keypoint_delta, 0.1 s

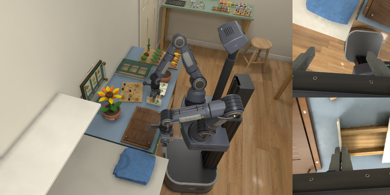R 93 1274 1206, 0 100 0, 28 0 96, 2. L 125 1081 686, 0 100 0, 4 0 100, 110. Base. Camera 1335, 2 72 69, 100 -2 0

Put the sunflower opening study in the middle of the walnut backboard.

R499501501500499495503499504 L500500500500500500500500500 B500500500
